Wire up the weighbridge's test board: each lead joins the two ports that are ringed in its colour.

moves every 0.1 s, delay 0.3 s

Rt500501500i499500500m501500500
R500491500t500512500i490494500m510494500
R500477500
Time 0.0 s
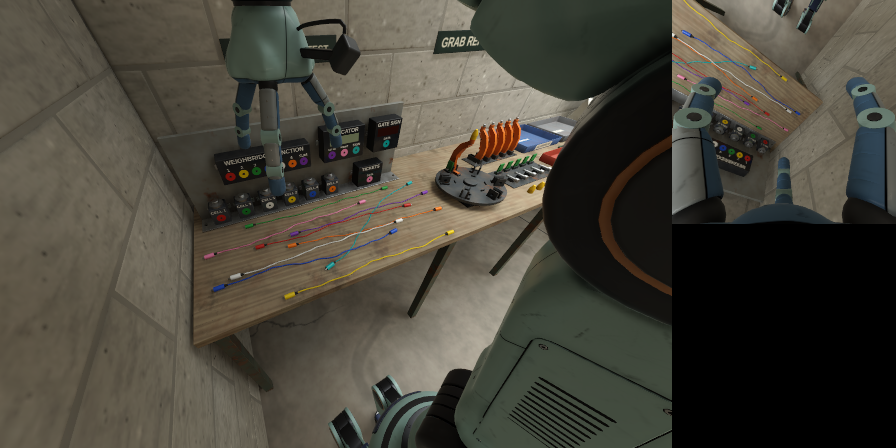C543 R482535326500600500415500447142t500418647i571541647m429541647e538508269

R500477500t500510499i491495499m509495499
R500489500t500507499i491495499m509495499
Rt500506500i490495500m510495500
Rt500506500i490494500m510494500
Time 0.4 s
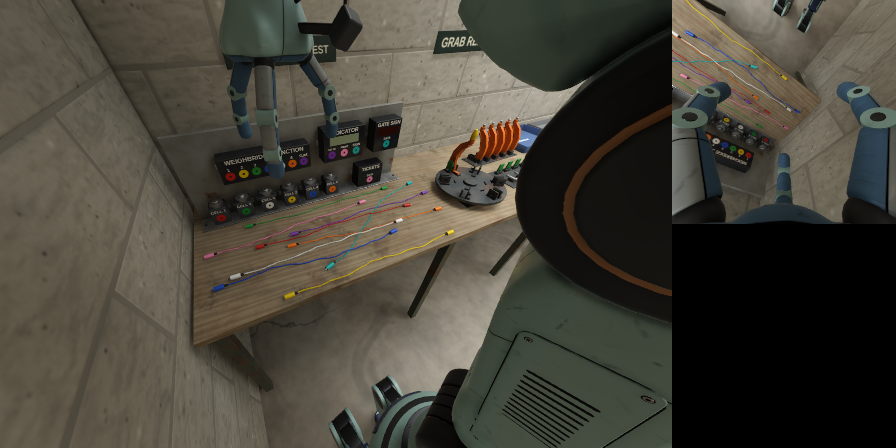C543 R482529326500600500415500447126t500429647i561535647m439535647e536508271

Rt500506500i489494500m511494500
Rt500507500i490494500m510494500
R500498500t500508500i490494500m510494500
R500492500t500508500i490494500m510494500e500493500
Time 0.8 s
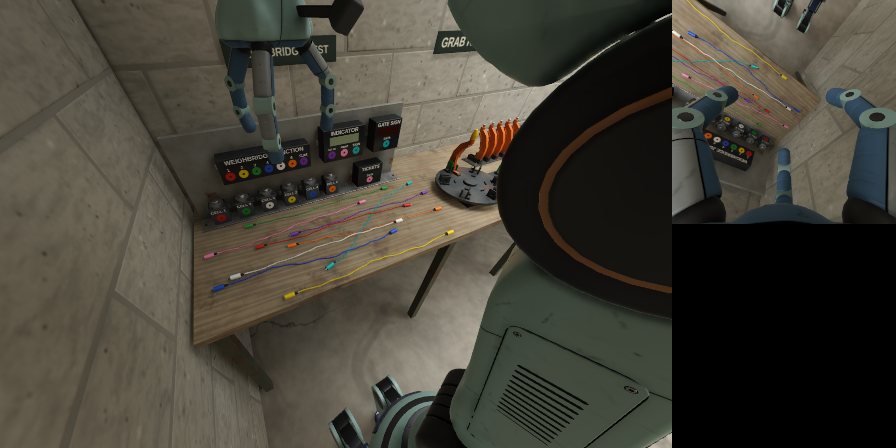C543 R482527326500600500415500447101t500438646i549528647m451528647e535509272

R500484500t500509500i490494500m510494500e500484499
R500477501t500509500i490494500m510494500e500478500
R499473501500500500500t500510500i490494500m510494500e498477501
R499473500t500512500i490494500m510494500e499476501
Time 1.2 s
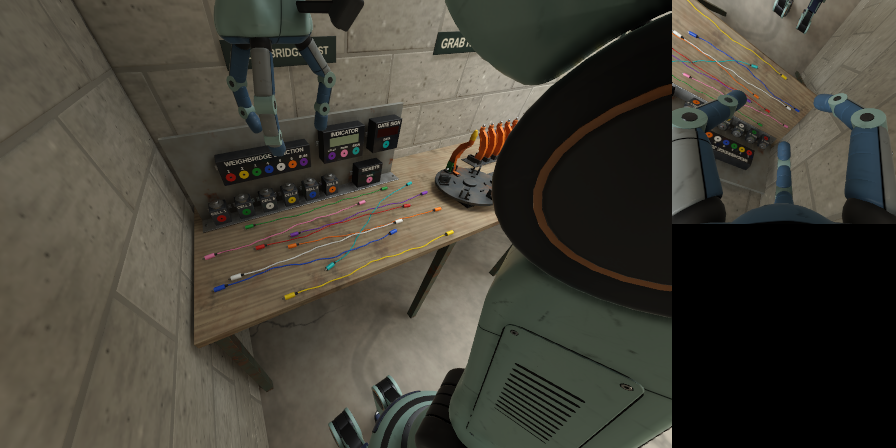C543 R482527326500600500415500447076t500448646i537521647m463521647e534509273

R500475500t500512500i489494500m511494500e501475499
R500478500t500512500i489494500m511494500e502475497
R500479500t500512500i491495500m509495500e503474497
R500483501t500512500i495497500m505497500e504474496
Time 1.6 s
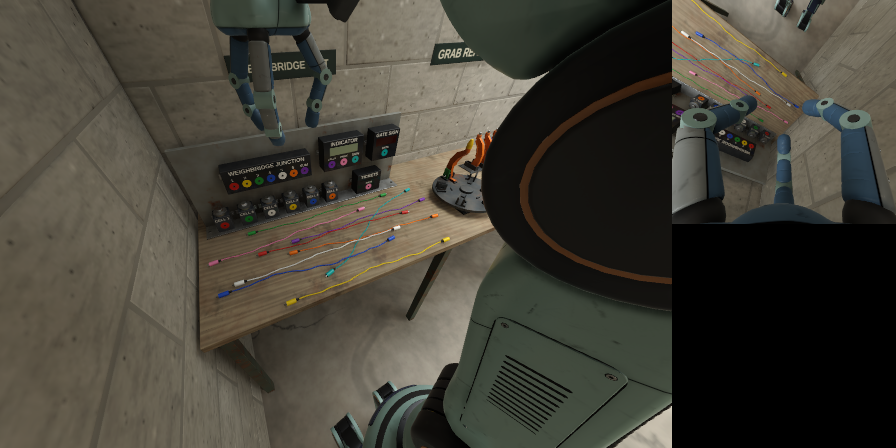C543 R482525327500600501415500447052t500460647i527516647m473516647e533510273

R500490501t500512500i497498500m503498500e505476494
R500497500t500504498i493496497m507496497
Rt500514493i479488488m521488488
Rt500505498i493496497m507496497
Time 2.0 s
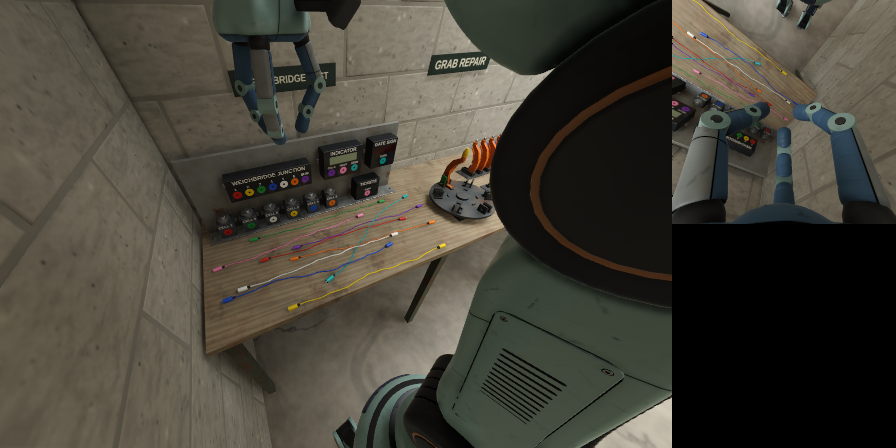C543 R482528327500600501415500447026t500476647i517510647m483510647e534507272

Rt500514495i487492492m513492492
Rt500496504i510507505m490507505
Rt500495504 B501499499
B509495495
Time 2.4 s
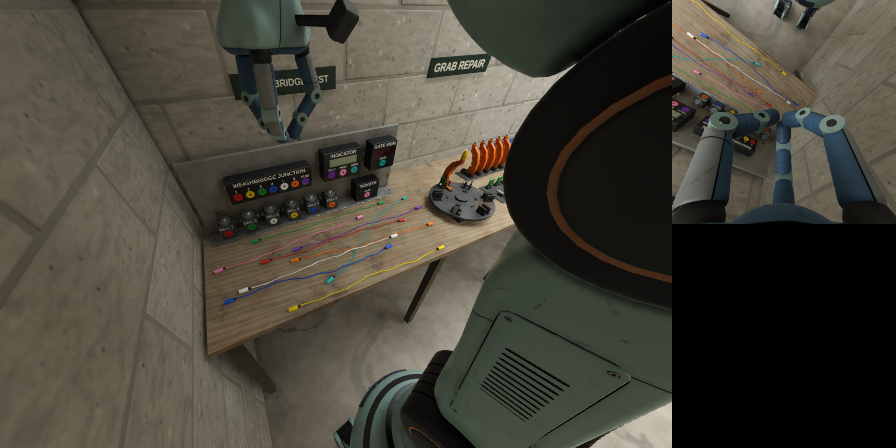C543 R482529327500600500415500447003t500485643i507503642m493503642e535507272

B522489489
B535482482
B544476477
B549473475
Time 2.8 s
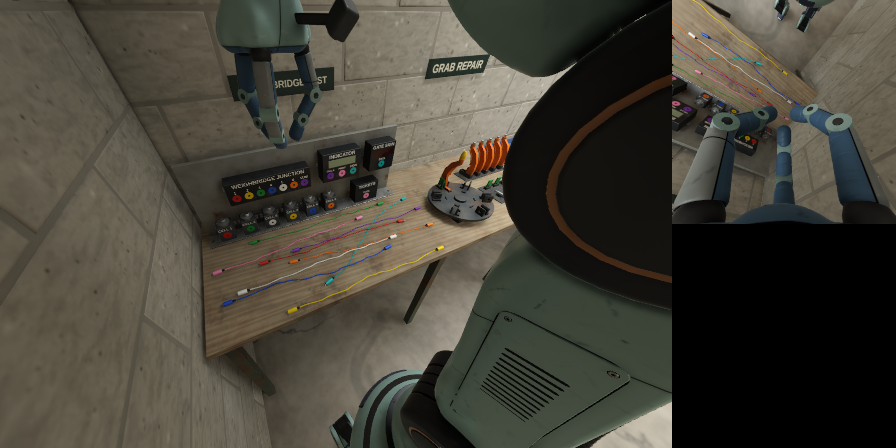C542 R481528327500600501415501447020t500482646i516509646m485509646e534507274

B549473475
B543476477
B533481482
B520489489
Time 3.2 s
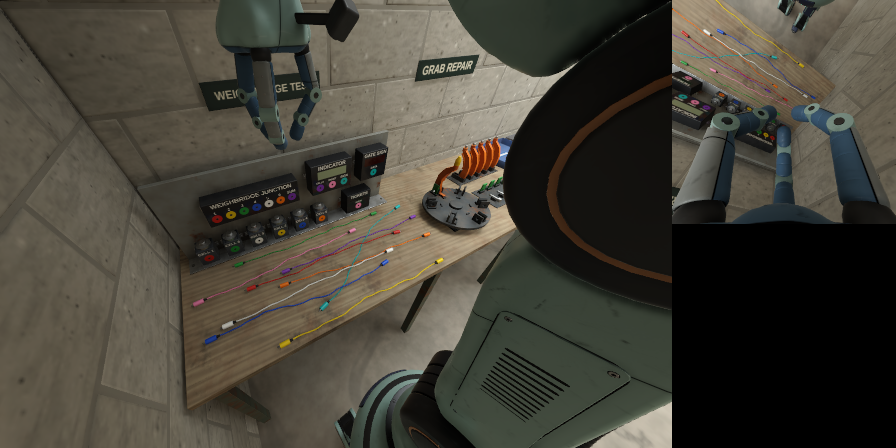C543 R481529327500600500415500447021t500482647i516509646m484509646e535507271

hold
hold
hold
hold
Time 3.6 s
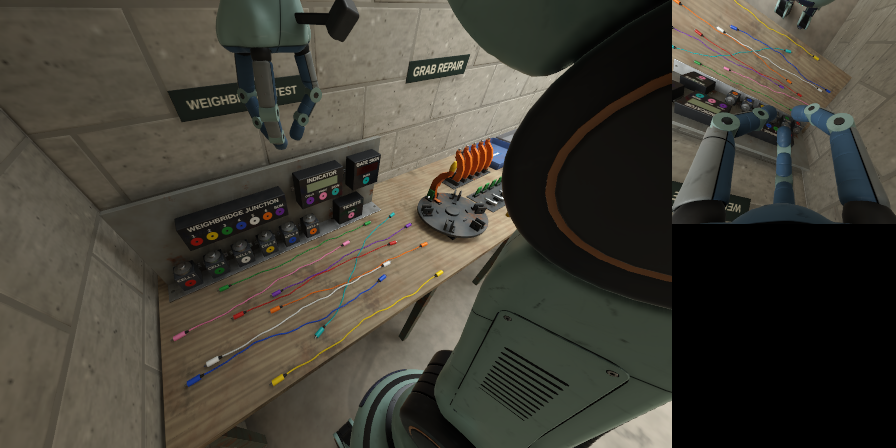C543 R481529327500600500415500447021t500482647i516509646m484509646e535507270

hold
hold
hold
hold
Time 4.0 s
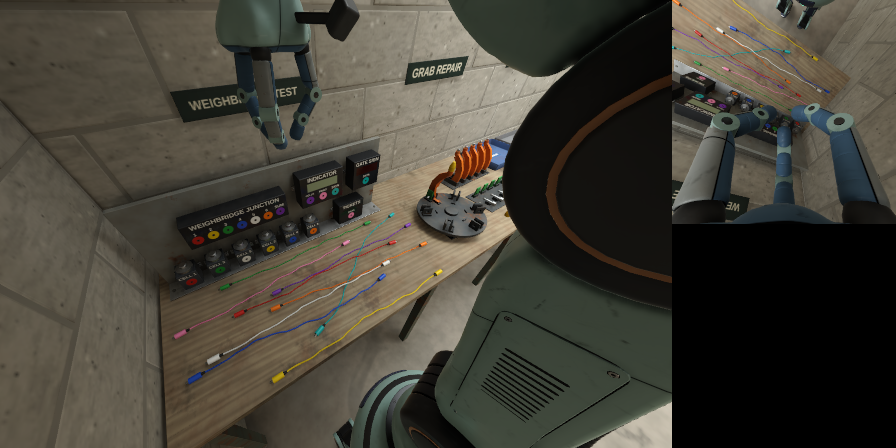C543 R481528327500600501415500447021t500482647i516509646m484509646e535507272

R500500501
R498503504501501500500
R496507507502503500500
R493511511502504500500
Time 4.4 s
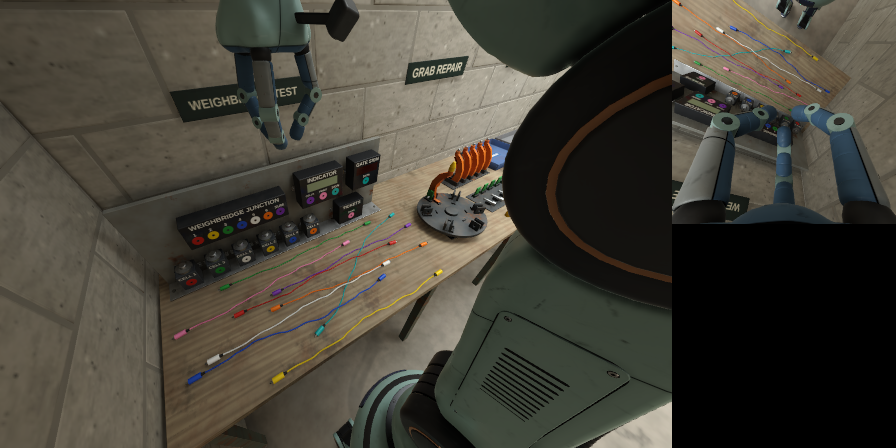C543 R481528327500600500415500447021t500482647i516509646m484509646e535507272

R491515515503506500500
R489520520505508501500
R487524524506509501500
R486528527507509501500
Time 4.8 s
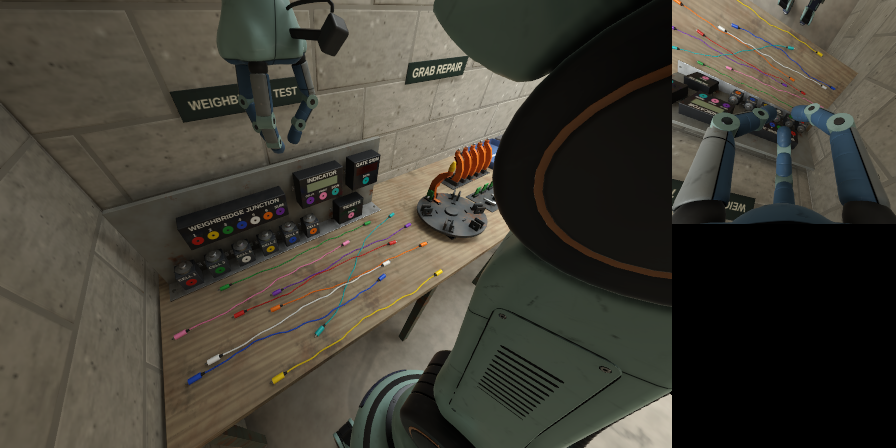C543 R479533332500600504412502452021t500482647i516509646m484509646e533507273

R485533531508510501500
R484536533509511502500
R484540534510512503500
R483545534510512504500
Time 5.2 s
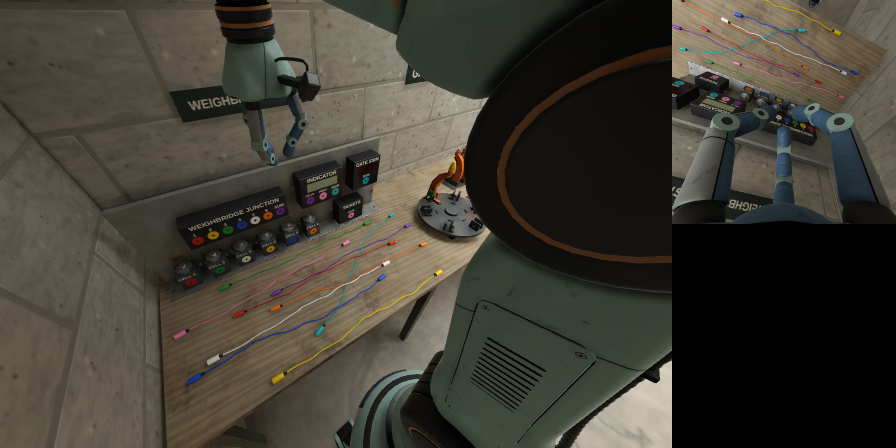C543 R474543342500599512407505463021t500482647i516509646m484509646e532508275

R483548535511511505500
R483550534511511505500
R483554531511510507500
R483558528511509508500
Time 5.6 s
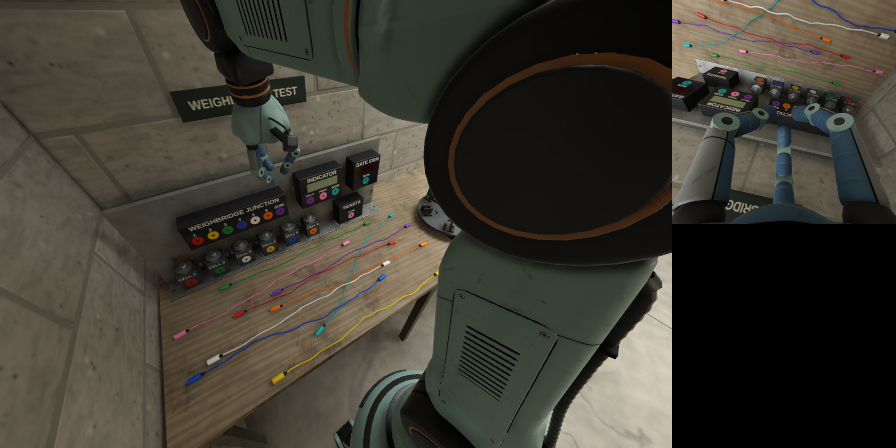C543 R467561357499597525402504480021t500482647i516509646m484509646e528509279

R483559523511507510500
R482561516509505512500
R481562508507504514500
R482562500505503516500
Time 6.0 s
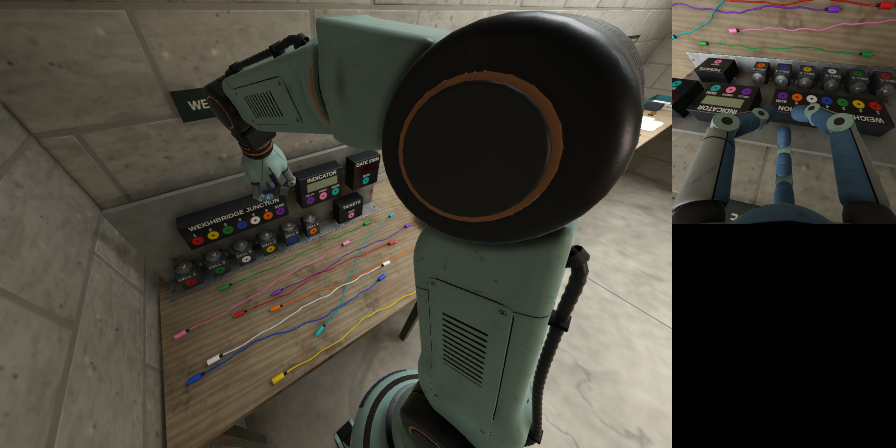C543 R458588371493591542400495495021t500482647i516509646m484509646e522511285

R483560491502501517500
R486551485500499520500
R492520487503496523500
R503469498511494525500
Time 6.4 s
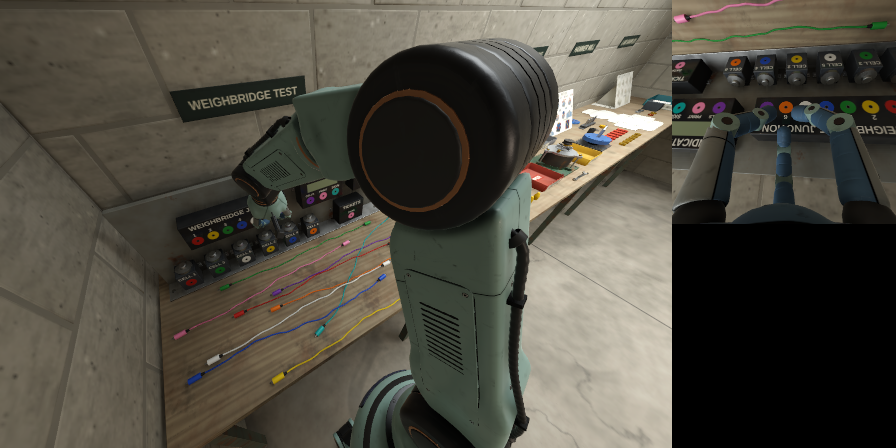C543 R451611373479585548403476499021t500482647i516509646m484509646e518514289

R511421507517493527500
R510397505516495530500
R503401495508496530500
R499415487500495528500
